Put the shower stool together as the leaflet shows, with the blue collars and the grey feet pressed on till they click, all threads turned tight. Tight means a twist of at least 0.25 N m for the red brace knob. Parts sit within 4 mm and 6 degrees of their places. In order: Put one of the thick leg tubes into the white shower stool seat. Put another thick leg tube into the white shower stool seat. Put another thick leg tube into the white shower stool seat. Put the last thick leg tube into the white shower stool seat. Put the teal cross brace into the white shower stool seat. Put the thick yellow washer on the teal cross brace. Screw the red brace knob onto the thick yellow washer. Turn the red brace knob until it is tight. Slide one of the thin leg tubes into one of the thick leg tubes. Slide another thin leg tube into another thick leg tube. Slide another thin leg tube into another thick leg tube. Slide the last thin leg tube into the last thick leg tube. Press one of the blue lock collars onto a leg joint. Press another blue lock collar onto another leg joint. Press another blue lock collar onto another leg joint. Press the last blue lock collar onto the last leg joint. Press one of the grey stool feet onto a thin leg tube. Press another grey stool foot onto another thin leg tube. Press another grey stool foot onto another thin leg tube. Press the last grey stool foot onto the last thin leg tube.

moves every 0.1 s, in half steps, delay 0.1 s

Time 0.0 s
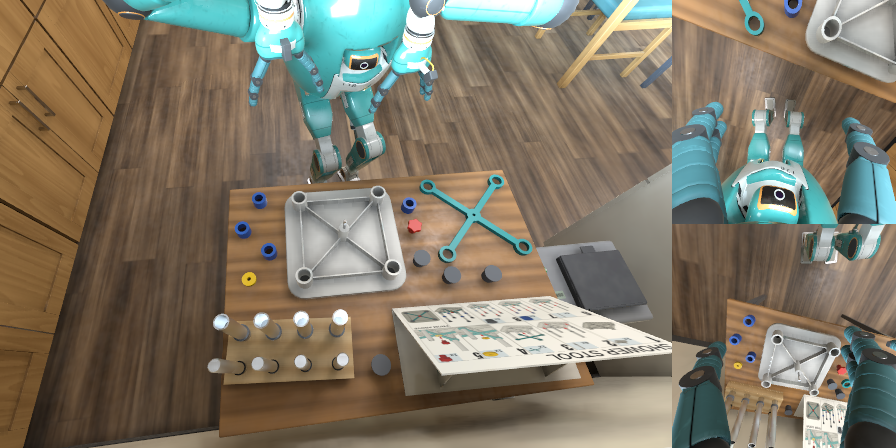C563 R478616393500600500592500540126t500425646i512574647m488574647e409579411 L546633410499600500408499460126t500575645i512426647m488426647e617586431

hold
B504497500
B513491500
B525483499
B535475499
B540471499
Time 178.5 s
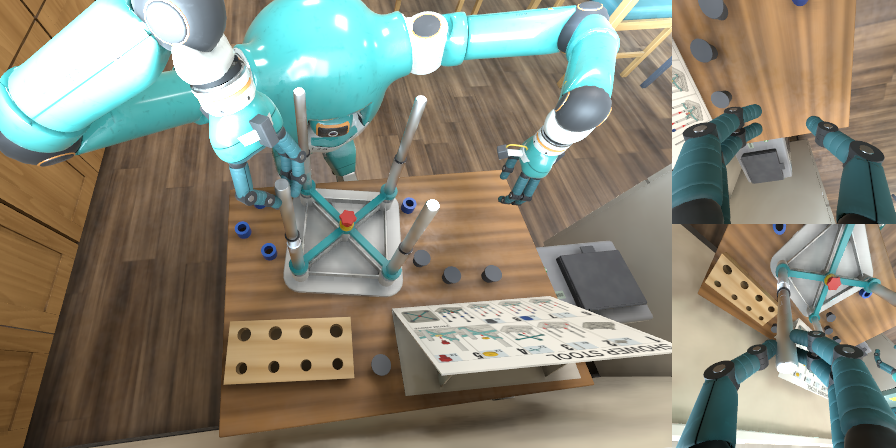C563 R486593314525595480559501581012t500486645i512514646m488514646e406578327 L607645355500600500512500599049t500534645i512468646m488468646e636594424

R500530500
R500522500
R500512500
hold
hold
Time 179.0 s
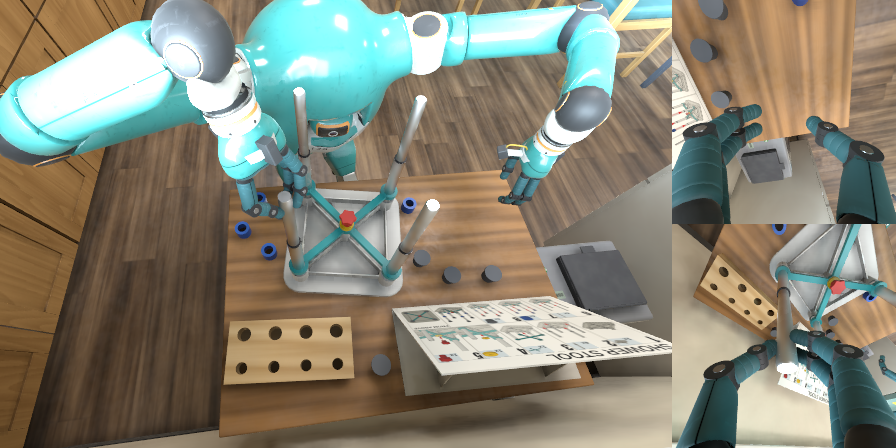C563 R486601314526595480559501581012t500486645i512514646m488514646e404580328 L607645355500600500512500599049t500534645i512468646m488468646e636594424

Rt500514494i500488496m500487495
R500500500t500505498i500496499m500496499
Rt500499500i500501500m500501500
Rt500498500i500502500m500502500
Rt500497500i500503500m500503500
R500498498t500501500i500500499m500499500
R500488500t500496500i500505500m500504500
R500474500t500487500i500513500m500513500
R500460500t500484500i500514501m500514500
R500452500t500488500
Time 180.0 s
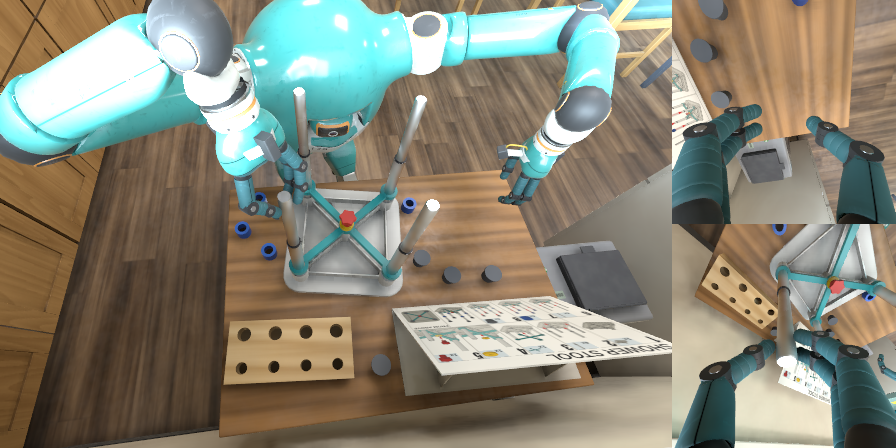C563 R486598314525595480559501581024t500479645i512520646m488520647e405579328 L607645355500600500512500599049t500534645i512468646m488468646e636594424

R498458506500506500500
R493470514502514502500
R482488537504528506500m500501500
R469506558508542508500
R456524578513552509500e481488521
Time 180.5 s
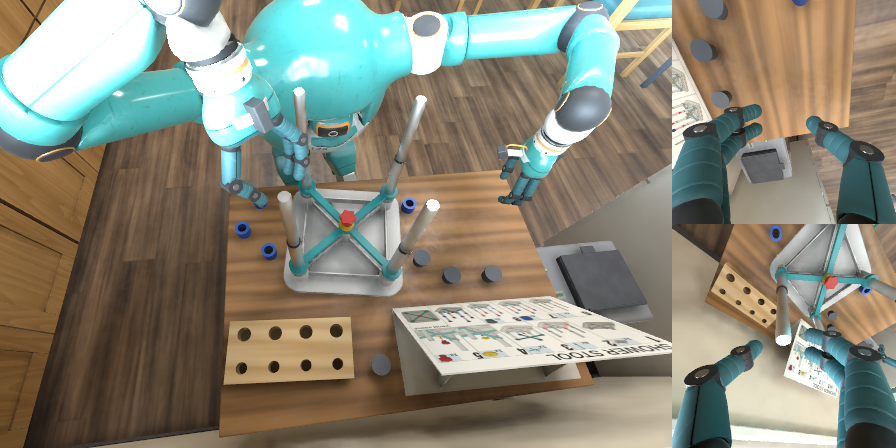C563 R484589318522595479567501574047t500467645i512531647m488531647e408575327 L607645355500600500512500599049t500534645i512468646m488468646e636594424

R449538589519558513500e475490523
R445550589525560513500e471500524
R444564581531558512500e461514524
R445582561539550512500
R448596541545544510500
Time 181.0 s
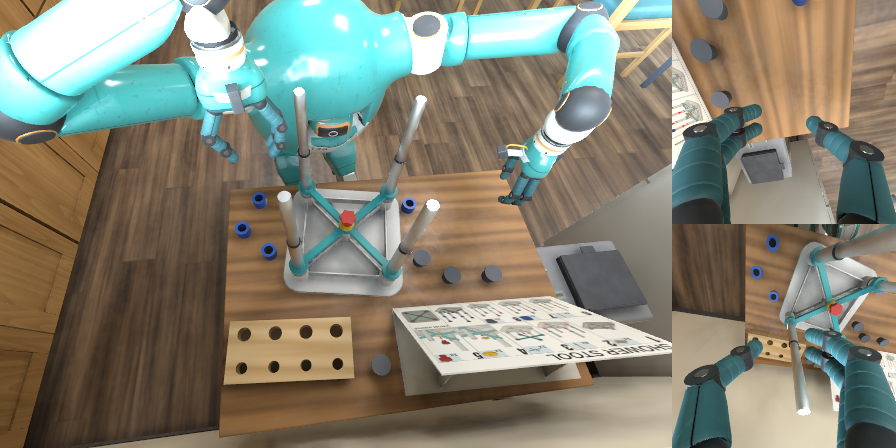C563 R470600340503599489595501530047t500467645i512531647m488531647e401575333 L607645355500600500512500599049t500534645i512468646m488468646e636595424

R453608520546538506500
R456612506546532502500
R458614498544528500500
R460616494542528498500
R462616492540528496500
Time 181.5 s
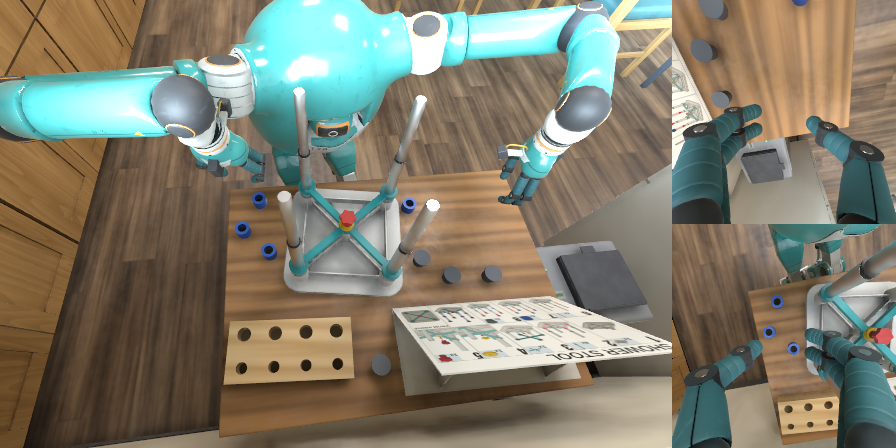C563 R457629346501595530600500497047t500467645i512531647m488531647e384588345 L607645355500600500512500599049t500534645i512468646m488468646e636594424

R461616490538528494500
R465616490536528492500
R470614492534528490500
R474602493528524491500
R480584493522520491500
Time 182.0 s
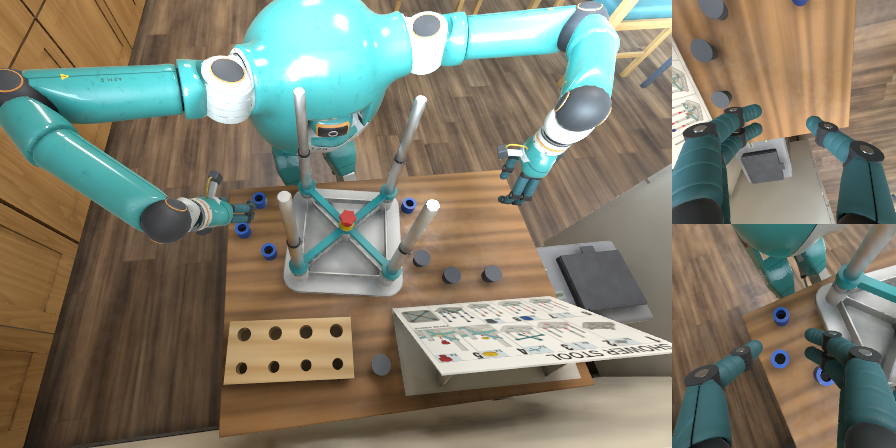C563 R448661345518577561596500471047t500467645i512531647m488531647e379591352 L607645355500600500512500599049t500534645i512468646m488468646e636594424

R488564495516516493500
R494548496512512495500
R498532498508508498500
R498522500506504498500
R500512500
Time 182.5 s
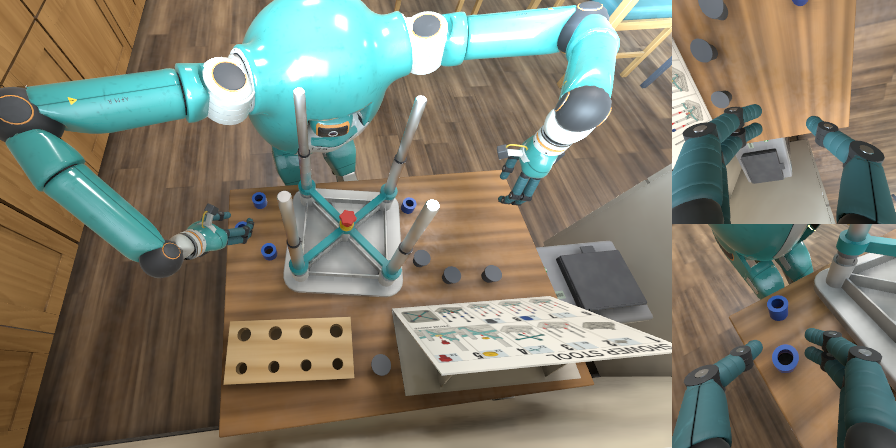C563 R445677344531565569591500459047t500467645i512531647m488531647e382594346 L607645355500600500512500599049t500534645i512468646m488468646e636594424

hold
R500500500500502500500
R500500500
R500500500500500500500
hold
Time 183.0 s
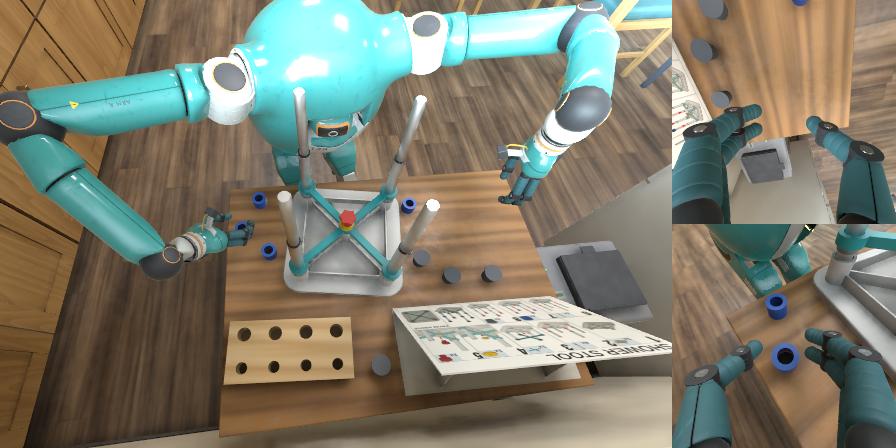C563 R445678344533564570590500457047t500467645i512531647m488531647e382595345 L607645355500600500512500599049t500534645i512468646m488468646e636594424

R500500500
hold
R500502500
R500516500
R500530500
R500538500
R500540498t500504500i500495500m500496500
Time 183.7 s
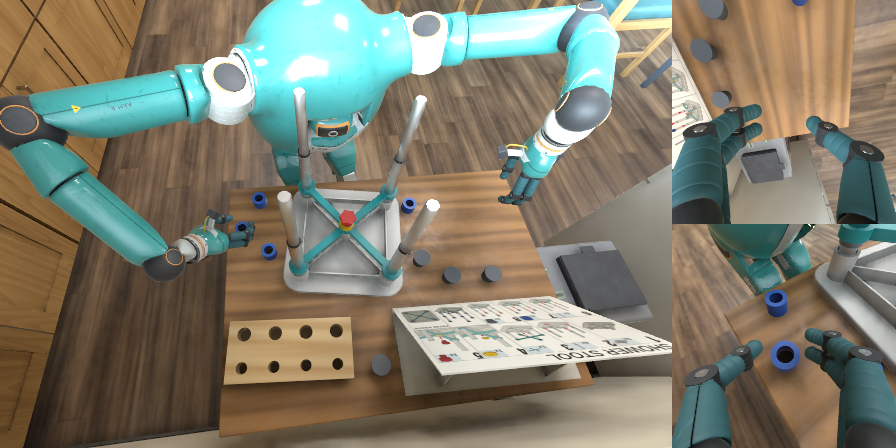C563 R445681345533564570591500458047t500467645i512531647m488531647e383596343 L607645355500600500512500599049t500534645i512468646m488468646e636594424

R500534498t500511500i500488500m500488500
R500526500t500511500i500487500m500488500
R500514500498500500500t500511500i500493500m500489500
Rt500505498i500495498m500495498
Rt500519493i500486494m500486495
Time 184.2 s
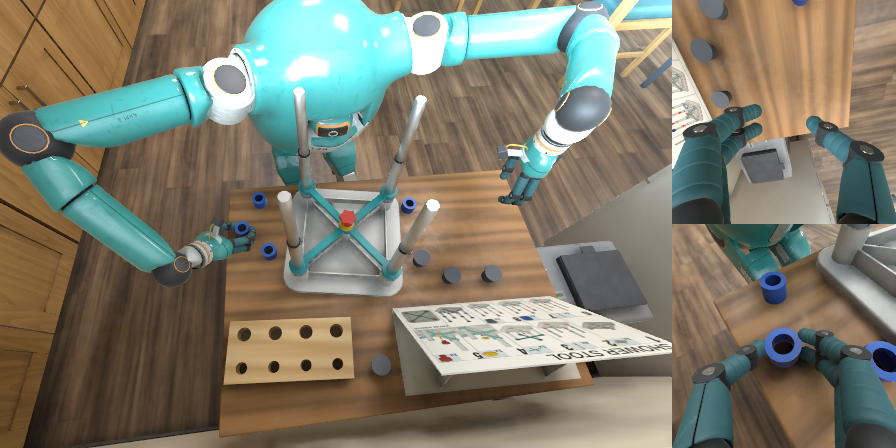C563 R445689344533563570591500458033t500473646i512523648m488524648e385599339 L607645355500600500512500599049t500534645i512468646m488468646e636594424

Rt500530486i500476490m500477490
Rt500533484i500473489m500474490
Rt500533484m500474490
hold
hold
Ri500473489
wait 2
R500488500
R500472500
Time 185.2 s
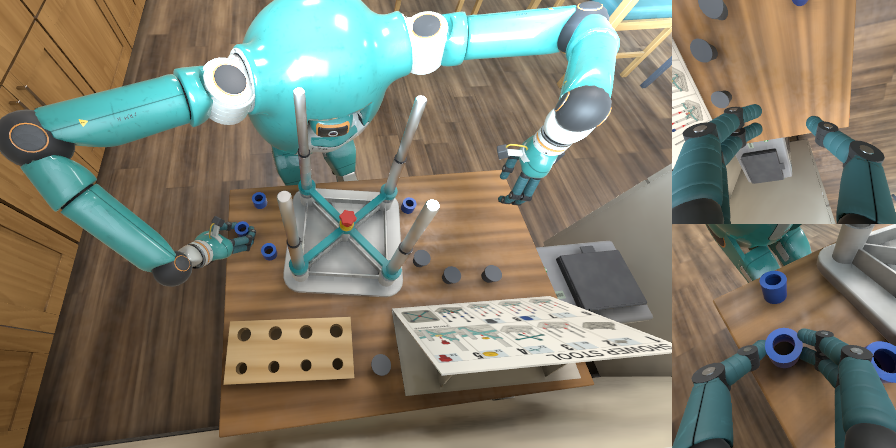C563 R445689344533564570591500458031t500475645i512523647m488523646e385599339 L607645355500600500512500599049t500534645i512468646m488468646e636594424

R502452500
R506434502
R518410503502502500500
R532394504
R542388506500504498500
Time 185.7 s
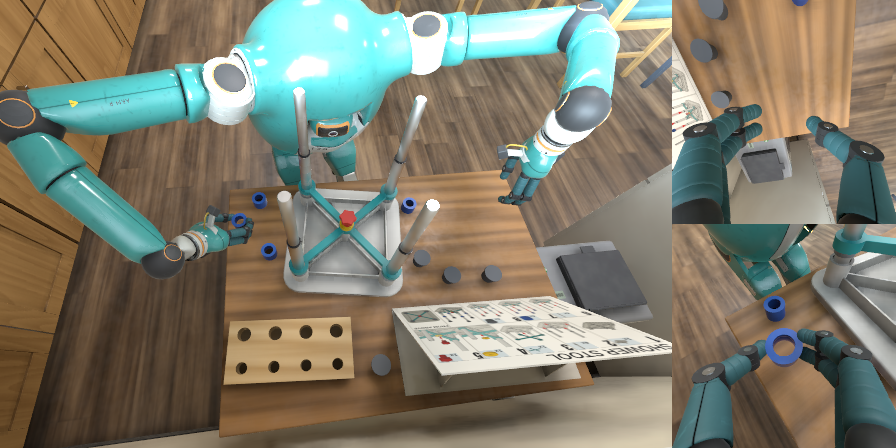C563 R447674345533564569590500457030t500476645i512522646m488523646e381594346 L607645355500600500512500599049t500534645i512468646m488468646e636594424

R550390507502504498500
R559392509502504500500
R564394507502506500500
R568398506502506498500
R573400508502506498500
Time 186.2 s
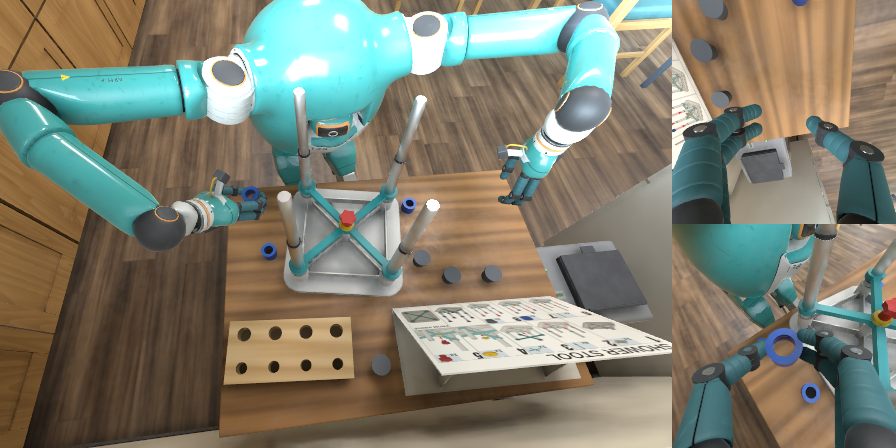C563 R460645346536565567588500453030t500476645i512522646m488523646e380590351 L607645355500600500512500599049t500534645i512468646m488468646e636594424

R574402506502506500500
R576404504502508500500
R576404504502508498500
R576406502502508498500e547484447
R578406498502510498500e553476449
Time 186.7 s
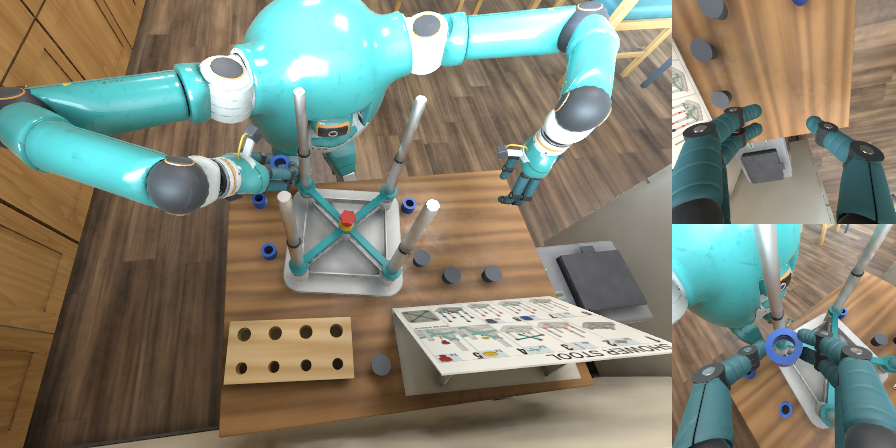C563 R480619348539565565585500448030t500476645i512522646m488523646e388589339 L607645355500600500512500599049t500534645i512468646m488468646e636594424

R578406494502512498500e560474451
R577410486502512500500e568470452
R579412478500514500500
R580418466500514500500
R580422454500512498500
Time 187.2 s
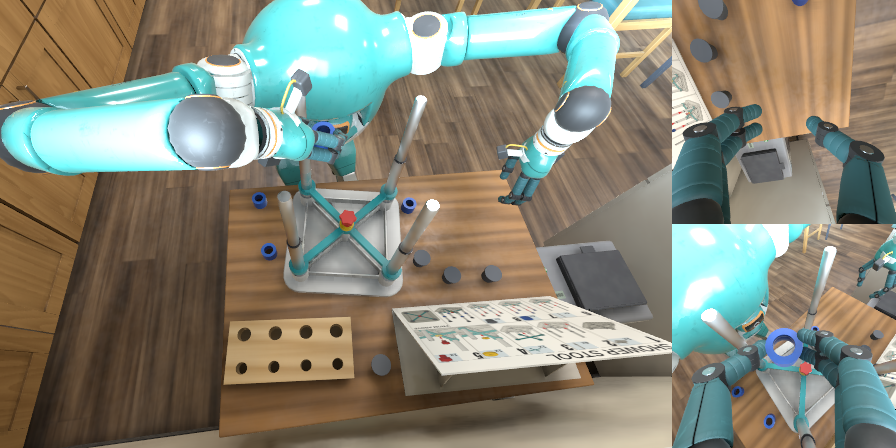C563 R502594345546565560579500439030t500476645i512522646m488523646e405582326 L607645355500600500512500599049t500534645i512468646m488468646e636595424

R579432442500510498500
R579440434500510500500e600494461
R580450428498508500500e610508460
R582462422500508498500e611500472
R578484424500506498500
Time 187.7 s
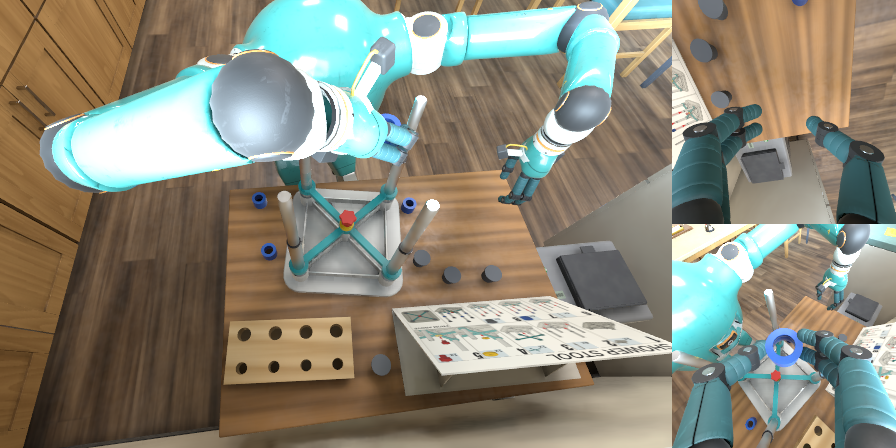C563 R524576330551566555573500432030t500476645i512522646m488523646e432577315 L607645355500600500512500599049t500534645i512468646m488468646e636594424

R568508430498506500500
R551532447
R532548464
R517550479500502498500
R507542490
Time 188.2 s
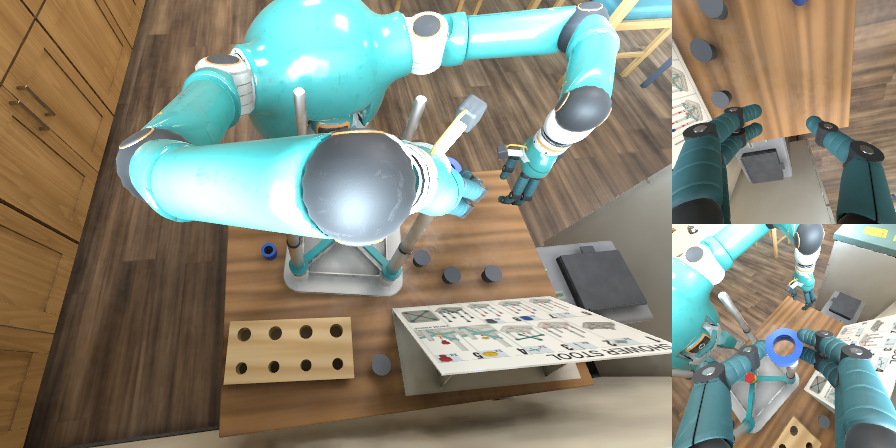C563 R540579314553566554571500430030t500476645i512522646m488523646e451579313 L607645355500600500512500599049t500534645i512468646m488468646e636594424

R502528496498502500500
R500518500
R500510500
R500506500
hold
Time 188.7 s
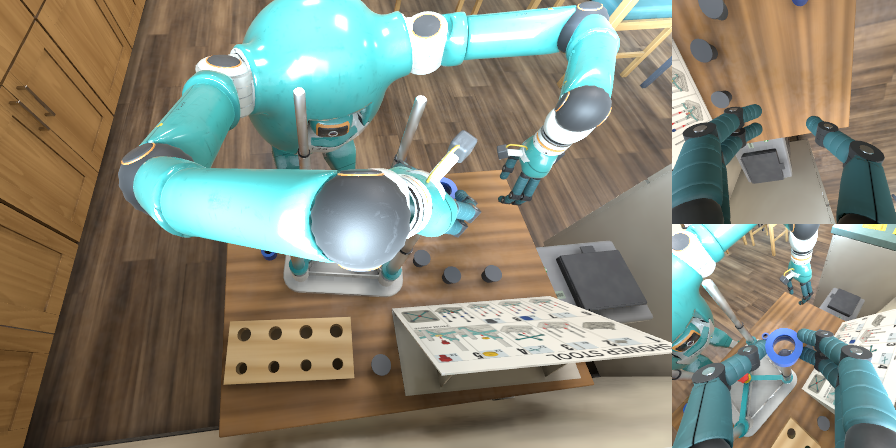C563 R541586313554566553570500429030t500476645i512522646m488523646e449583311 L607645355500600500512500599049t500534645i512468646m488468646e636594424

hold
hold
R500504500494500504500
R500510502490500509500
R500516502490500507500e498488504
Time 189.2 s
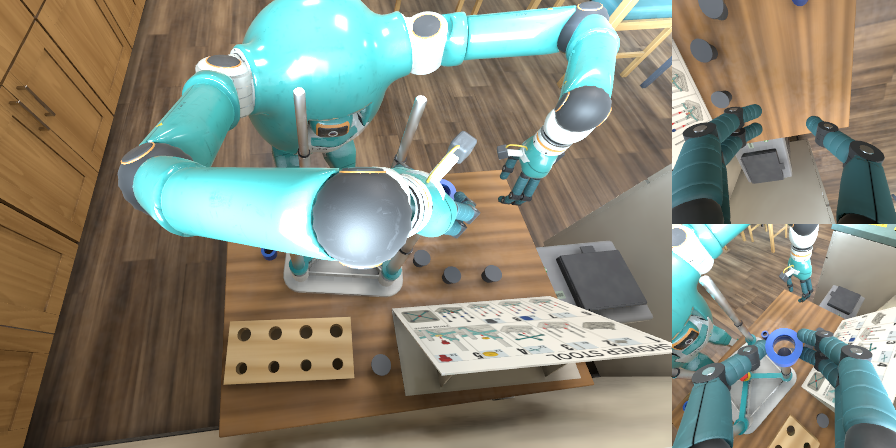C563 R541587313552568551570499429030t500476645i512522646m488523646e449583311 L607645355500600500512500599049t500534645i512468646m488468646e636594424

R500520500494500504500
R500522500
R500528500
R500534500
R500542500
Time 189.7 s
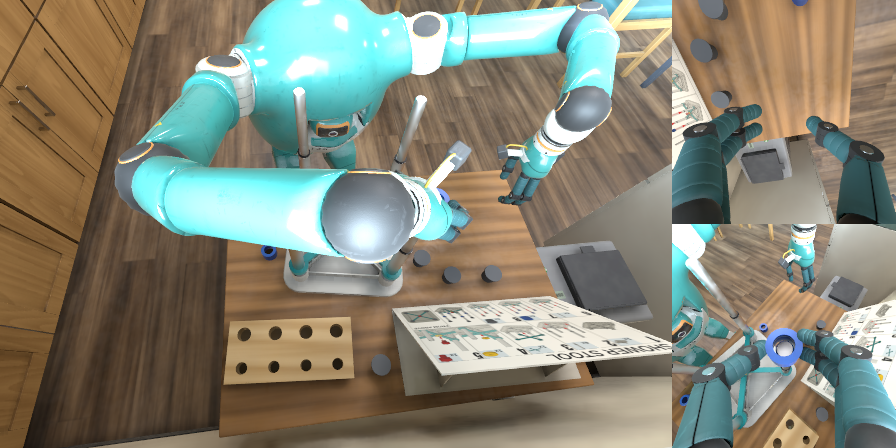C563 R541594313550572548570498429030t500476645i512522646m488523646e448583311 L607645355500600500512500599049t500534645i512468646m488468646e636595424

R500556500
R500570500
R500582500e480536491
R500590500e480532493
R500592500
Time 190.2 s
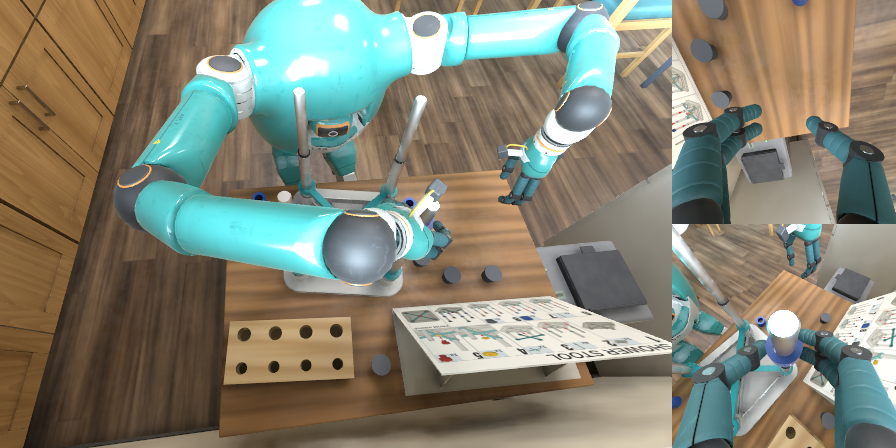C563 R541612313550571549570498429030t500476645i512522646m488523646e444591309 L607645355500600500512500599049t500534645i512468646m488468646e636594424

R500590500
R500580500
R498566500
R498548500
R500534500
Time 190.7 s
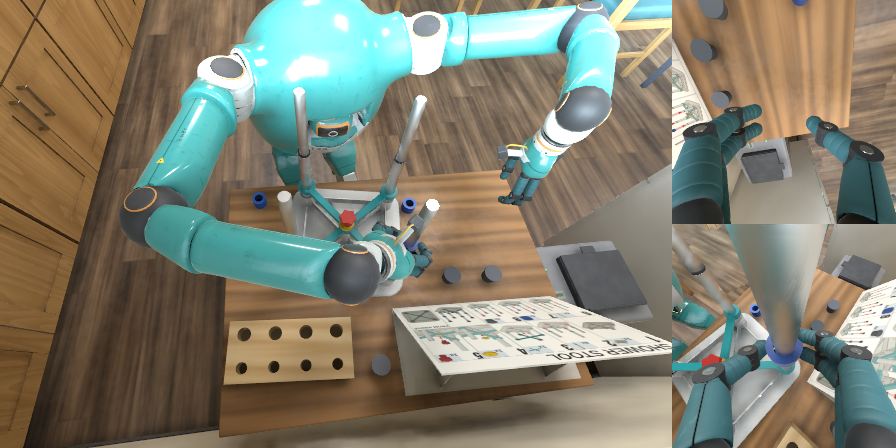C563 R541633313551571549571498429030t500476645i512522646m488523646e440601307 L607645355500600500512500599049t500534645i512468646m488468646e636594424

R500526500
R500522500
R500522500e498502500
R500528500
R498528500
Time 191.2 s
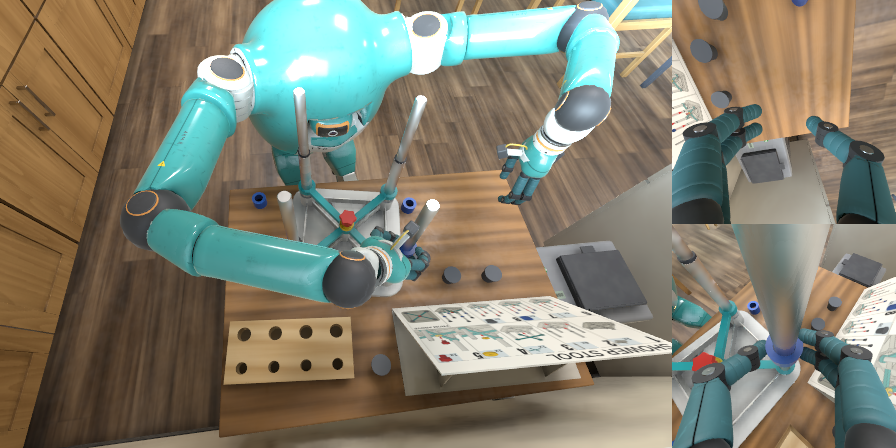C563 R541637313551571549570498429030t500476644i512522646m488524646e439603307 L607645355500600500512500599049t500534645i512468646m488468646e636594424

hold
hold
R498510500
R500496500
R500494500
hold
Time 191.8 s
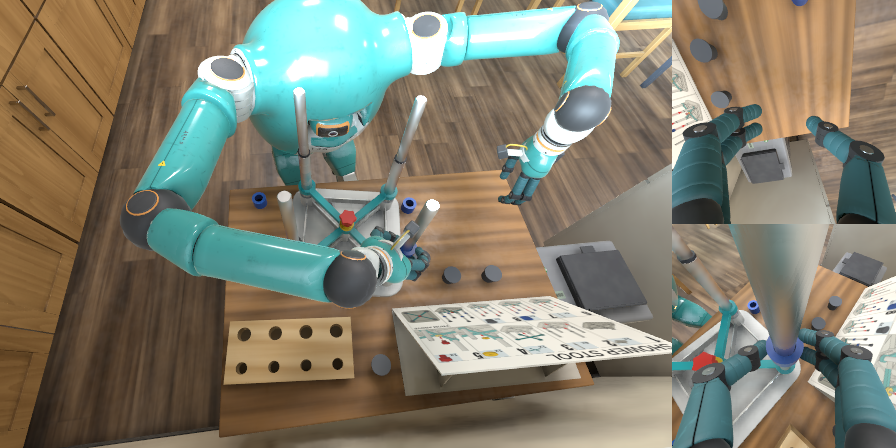C563 R541637313551571549571498429030t500476644i512523647m488524646e439603307 L607645355500600500512500599049t500534645i512468646m488468646e636595424

hold
R500494500
hold
R498492500
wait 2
R500494500
Rt500524490i500480493m500479493
R498494498t500509497i500493498m500493498
Rt500499500i500501500m500501500
Rt500498500i500502500m500502500
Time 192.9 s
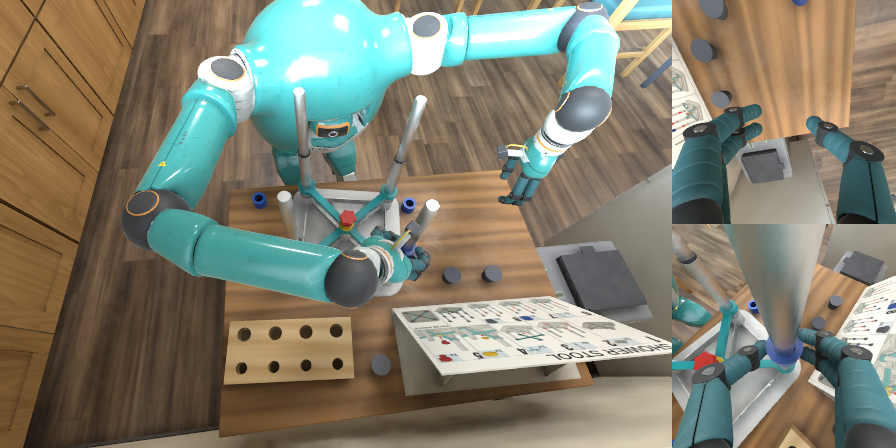C563 R541636313550571549571498429031t500476644i512523647m488524647e439603307 L607645355500600500512500599049t500534645i512468646m488468646e636595424

R496494498t500501500i500500499m500501500
R490494493t500500499i500501500m500501500
R483490485t500495500i500507500m500506500
R475484477t500492500
R468476472t500494501m500504500
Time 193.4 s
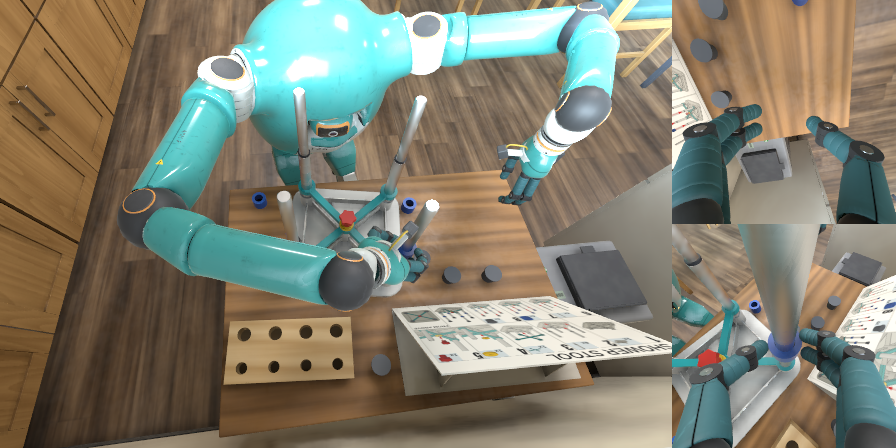C563 R540634312551571549571498429035t500474644i512525647m488526647e438602307 L607645355500600500512500599049t500534645i512468646m488468646e636595424

R454470462
R439468453500498500500e470484510
R417476450502496498500e458490510
R401490453502494498500e449500513
R390512466502492498500e441508515
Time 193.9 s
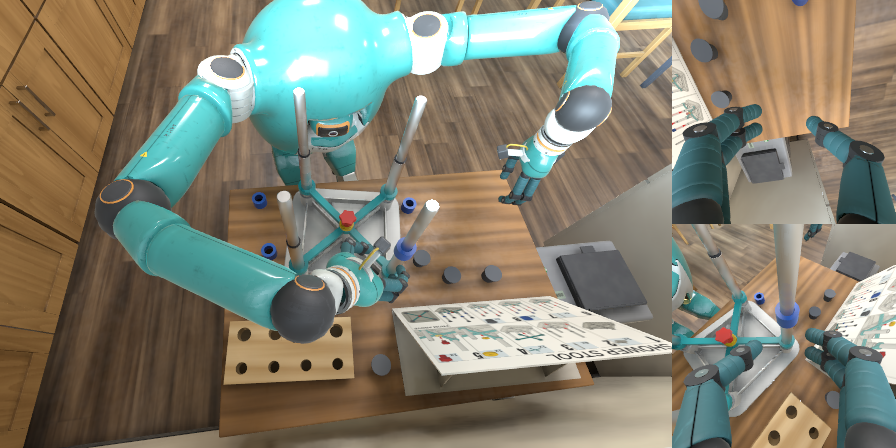C563 R525627300551571550571498430047t500467645i512531647m488531647e431599309 L607645355500600500512500599049t500534645i512468646m488468646e636594424

R387526480502488498500e437508519
R386532496504484500500
R388530508504480500500
R389524520502476500500
R392514532502470500500
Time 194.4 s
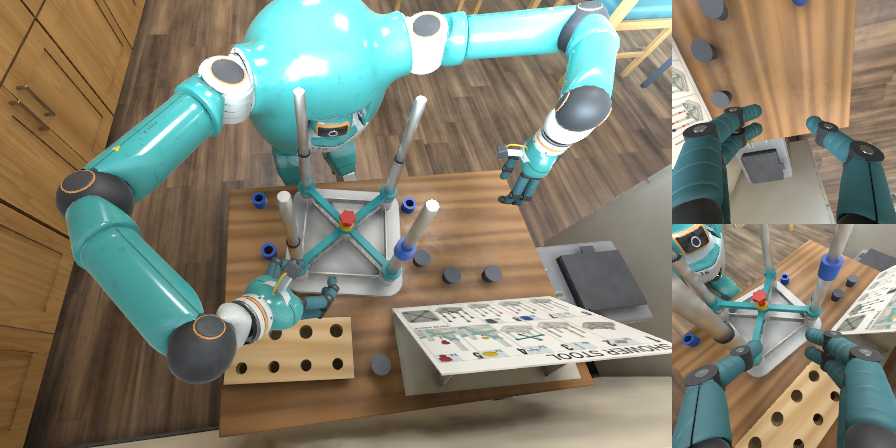C563 R494632296545568558579499439047t500467645i512531647m488531647e414602315 L607645355500600500512500599049t500534645i512468646m488468646e636594424

R396506547502466500500
R405504561502464500500
R416504579502464500500
R431506592502466500500e450478545
R445512601502468502500e454474546
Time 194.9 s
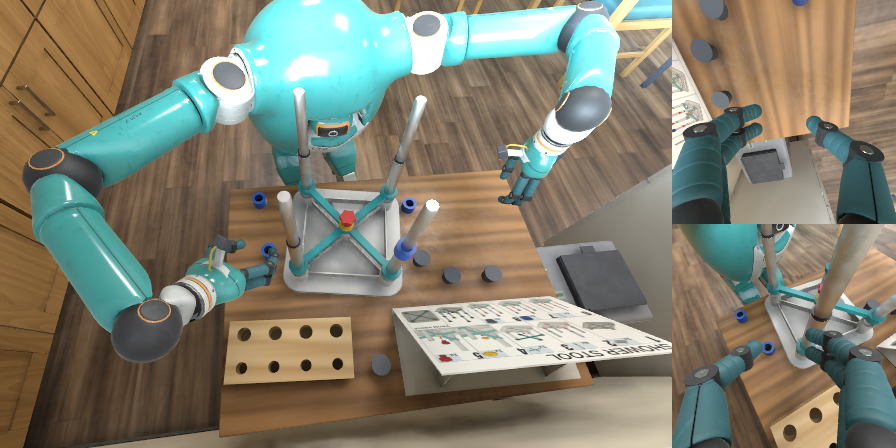C563 R467635310527567570594499465047t500467645i512531647m488531647e399601324 L607645355500600500512500599049t500534645i512468646m488468646e636594424

R460520606502472502500
R472530610502476500500
R480538609502480500500
R488548607502482502500
R491558605502484502500
